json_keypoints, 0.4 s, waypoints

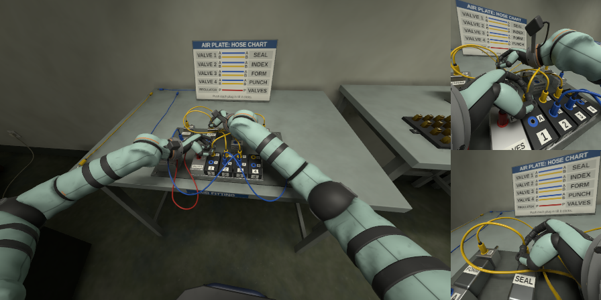R 678 159 68, 13 80 -58, 99 -11 7, 0, tips 17 31 89, 16 45 91, 6 37 53. L 528 111 63, 1 -83 -56, -100 4 -7, 0, tips 20 -33 88, 18 -46 92, 6 -38 53. Base. Head 9 33. Camera 188 13 426, 69 12 -72, 14 -99 -3
{"right": {"points": [662.9, 62.3, 137.5, 668.5, 159.7, 66.8, 688.4, 157.5, 68.3], "thumb": [16.7, 30.7, 89.2], "index": [16.3, 44.8, 90.7], "middle": [5.7, 37.2, 53.1]}, "left": {"points": [527.7, 210.5, 130.8, 518.4, 111.7, 62.6, 538.3, 111.0, 63.9], "thumb": [20.0, -32.9, 87.5], "index": [18.3, -45.6, 91.9], "middle": [5.6, -37.6, 53.1]}, "base": [0.0, 0.0, 0.000], "head": [0.149, 0.581]}

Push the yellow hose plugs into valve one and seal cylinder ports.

{"right": {"points": [667.5, 61.5, 139.2, 670.5, 158.6, 67.7, 695.0, 155.9, 69.4], "thumb": [14.7, 25.9, 90.5], "index": [15.3, 52.7, 91.8], "middle": [5.2, 36.6, 61.0]}, "left": {"points": [533.7, 211.8, 131.6, 521.0, 113.2, 63.3, 546.0, 112.2, 64.6], "thumb": [14.8, -25.8, 90.0], "index": [15.1, -52.6, 91.4], "middle": [5.6, -36.4, 59.5]}, "base": [0.1, 0.0, 0.000]}
